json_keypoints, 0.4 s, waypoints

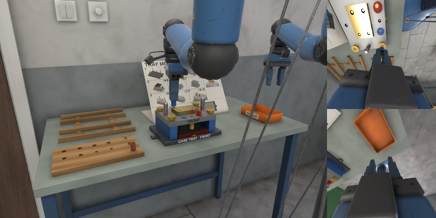R 355 -362 184, 0 0 -100, -46 -89 0, 37. L 408 115 176, 0 1 -100, -92 39 0, 9. Base. Camera -254 520 384, 83 -46 -31, -48 -88 -1
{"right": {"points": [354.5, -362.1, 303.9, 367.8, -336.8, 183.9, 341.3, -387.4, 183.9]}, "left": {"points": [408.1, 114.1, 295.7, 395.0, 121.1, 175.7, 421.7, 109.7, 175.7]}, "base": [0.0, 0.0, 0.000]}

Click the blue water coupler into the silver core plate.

{"right": {"points": [354.6, -362.1, 303.8, 367.9, -336.8, 183.8, 341.4, -387.3, 183.8]}, "left": {"points": [403.4, 74.0, 264.7, 394.3, 78.0, 144.7, 412.8, 69.9, 144.7]}, "base": [-0.1, -0.1, 0.000]}
